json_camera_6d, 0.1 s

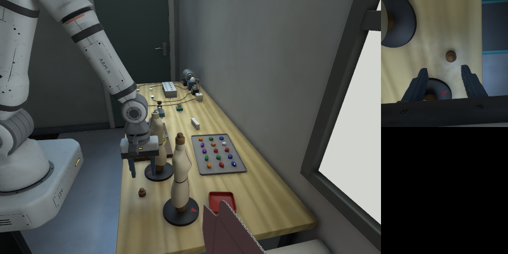R -152 147 707, 1 89 46, -99 8 -14, 52. Base. Camera 562, 1 -88 -47
{"arm": {"position": [-0.152, 0.147, 0.707], "rotation": [0.157, 0.451, -0.878, -0.987, 0.081, -0.136], "gripper": 0.052}, "base": [0.000, 0.000, 0.000]}

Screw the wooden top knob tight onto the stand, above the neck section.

{"arm": {"position": [-0.164, 0.174, 0.721], "rotation": [0.150, 0.469, -0.871, -0.989, 0.064, -0.136], "gripper": 0.052}, "base": [0.000, 0.000, 0.000]}
